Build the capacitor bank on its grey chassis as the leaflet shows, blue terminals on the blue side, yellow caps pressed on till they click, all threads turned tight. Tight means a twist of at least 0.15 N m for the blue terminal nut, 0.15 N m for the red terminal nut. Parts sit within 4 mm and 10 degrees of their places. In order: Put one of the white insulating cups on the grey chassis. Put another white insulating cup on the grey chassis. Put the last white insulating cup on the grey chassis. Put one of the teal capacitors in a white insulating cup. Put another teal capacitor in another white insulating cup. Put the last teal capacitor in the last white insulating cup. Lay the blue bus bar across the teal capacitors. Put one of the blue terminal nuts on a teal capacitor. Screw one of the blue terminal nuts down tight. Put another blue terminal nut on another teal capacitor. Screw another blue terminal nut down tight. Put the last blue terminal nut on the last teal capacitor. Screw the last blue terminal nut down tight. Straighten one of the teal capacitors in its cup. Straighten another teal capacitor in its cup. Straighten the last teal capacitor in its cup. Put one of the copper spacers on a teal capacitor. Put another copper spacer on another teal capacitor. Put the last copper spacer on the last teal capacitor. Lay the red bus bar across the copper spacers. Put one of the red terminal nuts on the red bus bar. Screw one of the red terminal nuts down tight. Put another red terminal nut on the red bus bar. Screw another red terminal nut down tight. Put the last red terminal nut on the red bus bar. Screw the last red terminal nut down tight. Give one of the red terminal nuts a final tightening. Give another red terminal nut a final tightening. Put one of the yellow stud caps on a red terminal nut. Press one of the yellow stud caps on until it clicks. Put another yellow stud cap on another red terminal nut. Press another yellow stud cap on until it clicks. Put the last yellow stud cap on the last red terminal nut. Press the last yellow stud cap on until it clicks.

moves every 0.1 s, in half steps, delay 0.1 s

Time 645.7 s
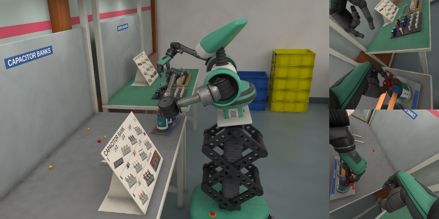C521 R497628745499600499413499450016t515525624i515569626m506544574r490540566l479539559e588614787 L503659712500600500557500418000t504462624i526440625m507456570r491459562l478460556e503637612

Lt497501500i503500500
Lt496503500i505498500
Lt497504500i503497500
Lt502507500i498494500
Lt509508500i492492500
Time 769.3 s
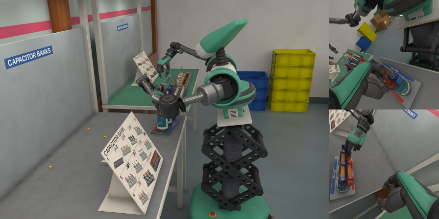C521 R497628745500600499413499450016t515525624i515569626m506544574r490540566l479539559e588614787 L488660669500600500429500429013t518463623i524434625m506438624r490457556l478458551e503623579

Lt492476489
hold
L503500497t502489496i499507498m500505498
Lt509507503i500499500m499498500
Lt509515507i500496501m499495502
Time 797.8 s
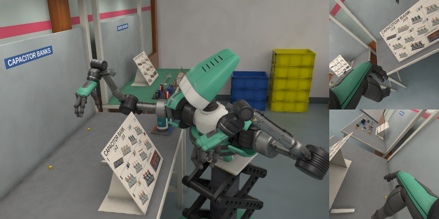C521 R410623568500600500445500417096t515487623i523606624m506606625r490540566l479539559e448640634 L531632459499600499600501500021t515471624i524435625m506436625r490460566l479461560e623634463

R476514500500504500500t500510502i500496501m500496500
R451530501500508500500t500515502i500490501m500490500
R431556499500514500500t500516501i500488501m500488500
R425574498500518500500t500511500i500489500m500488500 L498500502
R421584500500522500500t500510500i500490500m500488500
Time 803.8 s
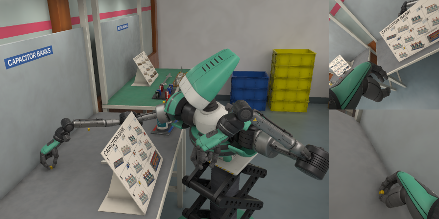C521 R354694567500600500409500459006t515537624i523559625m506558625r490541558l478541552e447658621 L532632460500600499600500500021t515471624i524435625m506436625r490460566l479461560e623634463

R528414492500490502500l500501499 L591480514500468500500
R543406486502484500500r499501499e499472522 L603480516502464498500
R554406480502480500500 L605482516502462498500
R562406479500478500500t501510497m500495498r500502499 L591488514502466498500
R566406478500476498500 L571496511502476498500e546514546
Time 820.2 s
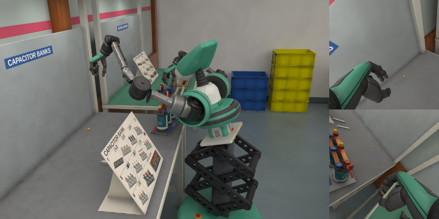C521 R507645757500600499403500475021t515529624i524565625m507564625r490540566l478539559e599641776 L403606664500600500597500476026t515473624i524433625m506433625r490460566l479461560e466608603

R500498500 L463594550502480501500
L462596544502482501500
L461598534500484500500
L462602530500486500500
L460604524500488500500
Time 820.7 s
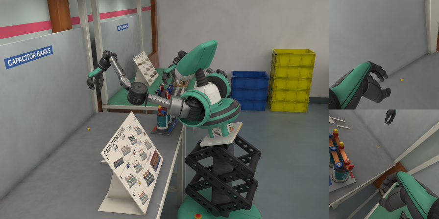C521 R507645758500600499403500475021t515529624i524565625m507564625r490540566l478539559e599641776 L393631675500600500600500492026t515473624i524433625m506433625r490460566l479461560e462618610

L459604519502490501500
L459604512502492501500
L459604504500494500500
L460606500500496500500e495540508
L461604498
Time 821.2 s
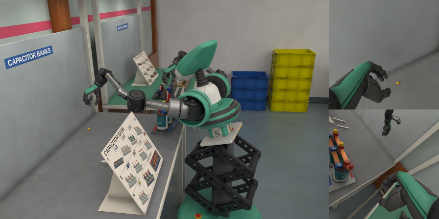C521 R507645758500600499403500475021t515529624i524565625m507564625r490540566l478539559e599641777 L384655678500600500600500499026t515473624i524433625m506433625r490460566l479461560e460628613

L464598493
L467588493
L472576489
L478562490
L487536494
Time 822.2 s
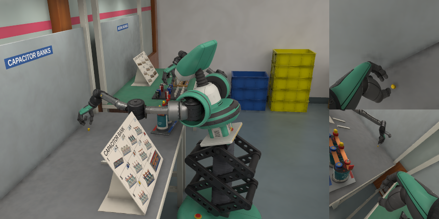C521 R506645758500600499403500475021t515529624i524565625m507564625r490540566l478539559e599642777 L373684676500600500600500499026t515473624i524433625m506433625r490460566l479461560e460640616

L506512502500504500500
L512524503500508500500
L512534500500510500500
L506534499502510501500
L503532499
L502526501
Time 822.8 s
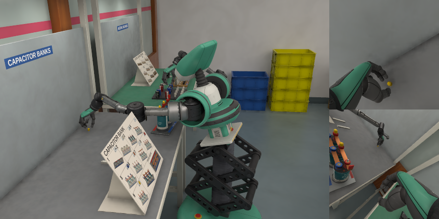C521 R506645757500600499403500475021t515529624i524565625m507564625r490540566l478539559e599642777 L375690676500600500600500493026t515473624i524433625m506433625r490460566l479461560e459643613

L502516501
L500506500e501494503
hold
Lt500497500i500503500m500502500
Lt500495500i500505500m500504500
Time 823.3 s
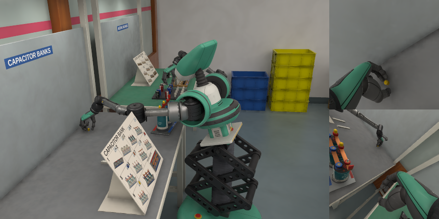C521 R506645758500600499403500475021t515529624i524565625m507564625r490540566l478539559e599641777 L375693676499600500600501492026t515473624i524433625m506433625r490460566l479461560e460644613

R500500500 Lt500495500i500505500m500504500
Lt500496500i500505500m500504500
Lt500496500i500505500m500504500
Lt500496500i500505500m500504500
Lt500496500i500505500m500504500
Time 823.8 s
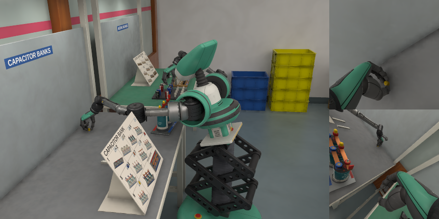C521 R507645758500600499403500475021t515529624i524565625m507564625r490540566l478539559e599641777 L375694676500600500600500492013t515467624i524440626m506438625r490460566l479461560e460644613

Lt500498500i500506500m500504500
Lt500501500i500500499m500504501
Lm500505500
Lm500503500
Lt500493498i499505499m500501498
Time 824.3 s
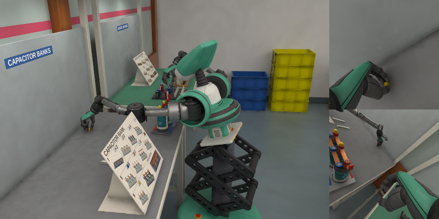C521 R507645758500600499403500475021t515529624i524565625m507564625r490540566l478539559e599641777 L375693676500600500600500492009t515467625i524443625m506444626r490460566l479461560e460644613

Lt500490497i499506499r500500497l500500498
Lt500492498i499505500
Lt501492498m500502499r500500497l501500497
Li499505499m500504499r500500497
Lt502492498i499506498r500500497l501499498
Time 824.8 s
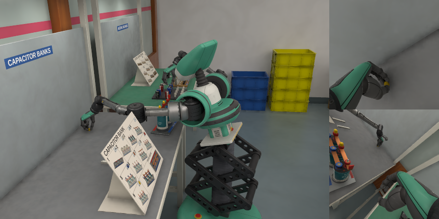C521 R507645758500600499403500475021t515529624i524565625m507564625r490540566l478539559e599641776 L375693676500600500600500492006t514465624i524444626m506444625r490460562l479461557e460644613

Lr500500497l500500498
Lt502491498r500500497l500500498
Ll500500498
Lr500499498l500499498
Lt502490497i498506498l500499498
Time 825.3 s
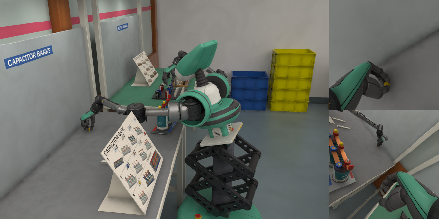C521 R507645757500600499403500475021t515529624i524565625m507564625r490540566l478539559e599641776 L375693676500600500600500492005t515465625i524445626m506444625r490460558l479460553e460644613

Lr499499499l500499498
L500486500i498507497r499499499
L500462500500502500500t502490497l500499499
L506438509500510500500m500504498r500499499
L518428524500522500500t502489496r500499499
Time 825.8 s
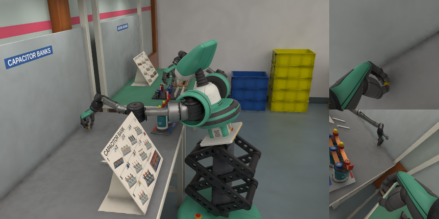C521 R506645758500600499403500475021t515529624i524565625m507564625r490540566l478539559e599641777 L375687677500600500599500490005t515465625i524444626m506444625r490458556l478458551e459642612

L533432541500532500500r500499499
L543444552500538500500
L549454556500540500500i498508497
L551462557500540500500
L553466554500540500500e500488507
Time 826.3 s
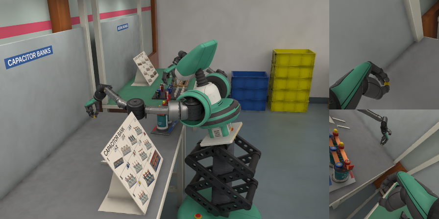C521 R506645758500600499403500475021t515529624i524565625m507564625r490540566l478539559e599641777 L385674690500600500591500459005t515465624i524444626m506445625r490457556l478458551e459638613

L555470550500540500500e501488503
L556472546500538500500
L555476543500538500500
L557476542500540500500
L558476540503540499500
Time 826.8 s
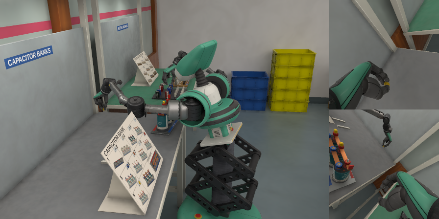C521 R506645758500600499403500475021t515529624i524565625m507564625r490540566l478539559e599641777 L399667702499600499572500430005t515465624i524444626m506445625r490457556l478458551e460636614

L558478535501540498500
L558480533501540498500
L559482531500540500500
L560480529500538500500
L559480527500538500500e502494511
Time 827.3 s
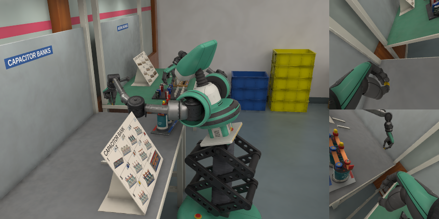C521 R506645758500600499403500475021t515529624i524565625m507564625r490540566l478539559e599641777 L412662710500600500546500411005t515465624i524444626m506445625r490457556l478458551e460636616

L557482525500540500500e504494512
L560482522500540500500e503496514
L562482521501540498500e505500515
L562482519501540498500
L561482516500540500500
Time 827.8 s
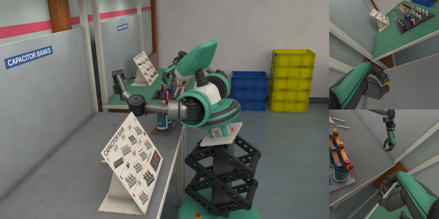C521 R506645758500600499403500475021t515529624i524565625m507564625r490540566l478539559e599641777 L427658717500600500513500401005t515465624i524444626m506445625r490457556l478458551e460635620

L562484514500538500500
L563484513500538500500
L564486511500540500500
L566484509501540498500
L565484506501540498500
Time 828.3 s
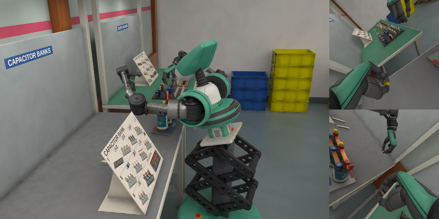C521 R507645758500600499403500475021t515529624i524565625m507564625r490540566l478539559e599641776 L445654721500600500475500403005t515465624i524444626m506445625r490457556l478458551e462636625

L566484505500538500500
L568486501500538500500e505494518
L569486500500540500500e505492518
L569486497500540500500
L570486495500540500500
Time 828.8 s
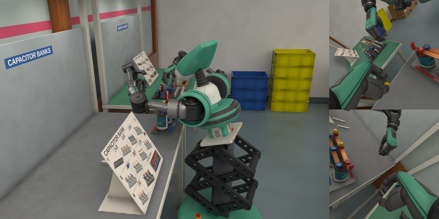C521 R507645757500600499403500475021t515529624i524565625m507564625r490540566l478539559e599641777 L460650722500600501446500416005t515465624i524444626m506445625r490457556l478458551e463635629

L572486492498538499500
L574486489498538499500
L576488485500540500500
L577490484500540500500
L580492480500540500500e507500514
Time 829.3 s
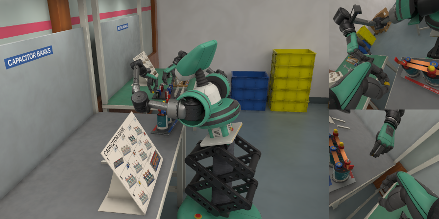C521 R507645758500600499403500475021t515529624i524565625m507564625r490540566l478539559e599641777 L481647720500600500418500442005t515465624i524444626m506445625r490457556l478458551e465636635

L583492475498540499500e507496512
L582496470498538499500t502490497i498509497m500503499e503488502
L576502468500534500500e500494500
L558512473500526500500e498504499
L535526482499518497500e498518499
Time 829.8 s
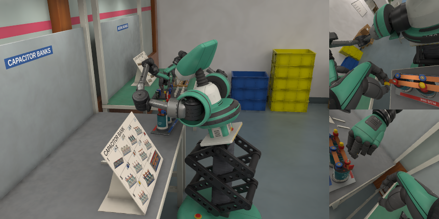C521 R507645757500600499403500475021t515529624i524565625m507564625r490540566l478539559e599641777 L501647714499600500405499470005t515465624i524445626m506444625r490457556l478458551e466635636

L514524493499508497500
L504514498
hold
hold
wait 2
L498502499499500497500
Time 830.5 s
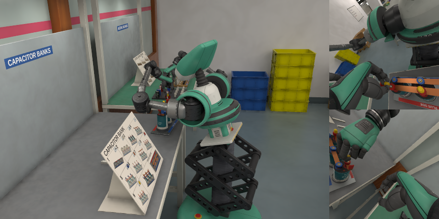C521 R507645758500600499403500475021t515529624i524565625m507564625r490540566l478539559e599641776 L502651713500600500404500473005t515465624i524445626m506444625r490457556l478458551e465637636

hold
L498504499499500497500
L499504502499500497500
L499506502499500497500
L500506500
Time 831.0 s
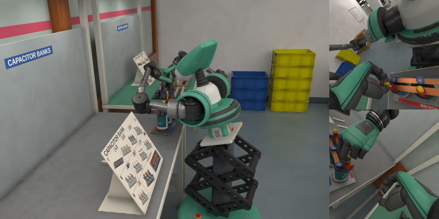C521 R507645758500600499403500475021t515529624i524565625m507564625r490540566l478539559e599641776 L502651713503600500404502473005t515465624i524445626m506444625r490457556l478458551e465638636

L500506500
L500508500
L500508500
L501510498
L501508498
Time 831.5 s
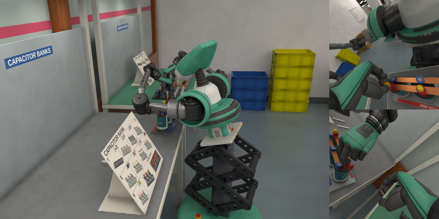C521 R507645758500600499403500475021t515529624i524565625m507564625r490540566l478539559e599641776 L502654713503600500404503473005t515465624i524445626m506444625r490457556l478458551e465640635

L500508500
L500508500
L500508500
L500500500
L500498500
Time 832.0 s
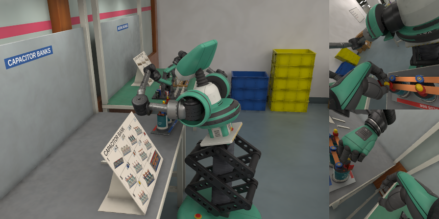C521 R507645757500600499403500475021t515529624i524565625m507564625r490540566l478539559e599641776 L502655713503600500404503473005t515465624i524445626m506445625r490457556l478458551e465641635

hold
hold
hold
hold
Lt503490497i498508497
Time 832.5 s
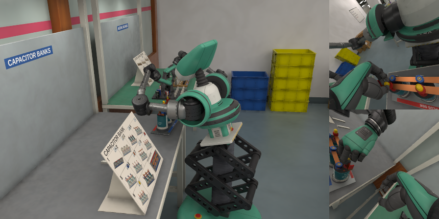C521 R507645758500600499403500475021t515529624i524565625m507564625r490540566l478539559e599641776 L502655713503600500404503473005t515465624i524445626m506445625r490457556l478458551e465641635

Lt501495499i499504499m500501500
Lt500501500i500499500m500499500
hold
Lt500501500i500498500m500498500
Lt500502500i500498500m500497500
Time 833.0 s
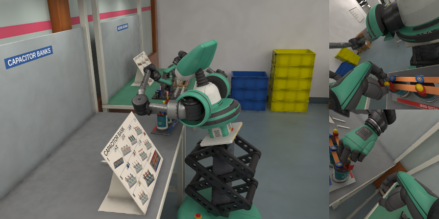C521 R507645758500600499403500475021t515529624i524565625m507564625r490540566l478539559e599641776 L502655713503600500404503473008t515467624i524443626m506443625r490457556l478458551e465641635

Lt500503500i500497500m500496500
Lt500506500i500492500m500493500r500502503l500500502
Lt500503500r500502506l501502505
Li500496500r500501505l500501503
Ll501502505
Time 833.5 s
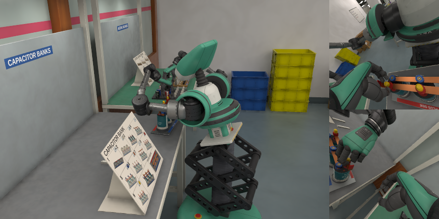C521 R507645758500600499403500475021t515529624i524565625m507564625r490540566l478539559e599641776 L502655713503600500404503473021t514471624i524435626m506435625r490459561l478460555e465641635

Lr500500502
L501498498r500500502
L501490498r500500502l500500502
L503478499r500500502
L509472504501500503500r500500502
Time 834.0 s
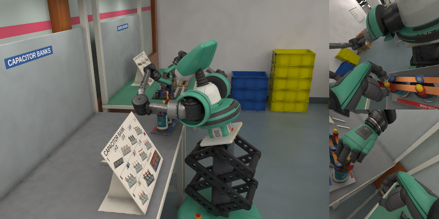C521 R507645758500600499403500475021t515529624i524565625m507564625r490540566l478539559e599641776 L502654713503600500404503473021t515471624i524435626m506435625r490459564l479461559e465640635

L517476506499500504500r500500502
L521488509499500504500
L521500509501500503500
L516508505
L506508502
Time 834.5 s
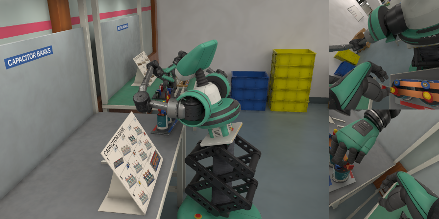C521 R507645758500600499403500475021t515529624i524565625m507564625r490540566l478539559e599641776 L506651715500600500404500474021t515471624i524435626m506435625r490459566l478461559e467637638

L500508500
L500508500
L500508500
L500512500t501500500
L500514500
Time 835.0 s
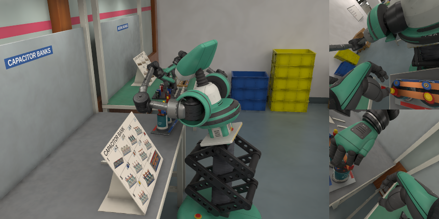C521 R507645757500600499403500475021t515529624i524565625m507564625r490540566l478539559e599641776 L506652715500600500404500473021t514471624i524435626m506435625r490459566l478461559e467638638

L500518500
L502518501
L502518501
Lt500498500
hold
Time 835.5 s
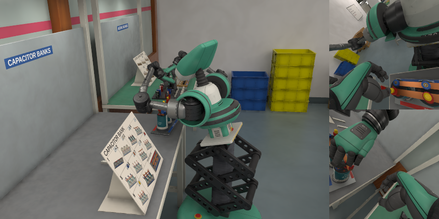C521 R507645757500600499403500475021t515529624i524565625m507564625r490540566l478539559e599641776 L506652715499600500404499473023t515473624i524435626m506435625r490459566l478461559e467638638

Lt500497500
hold
Lt500496500
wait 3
Lt501496500
hold
hold
L501522503t500496500
L501526503
L502528501
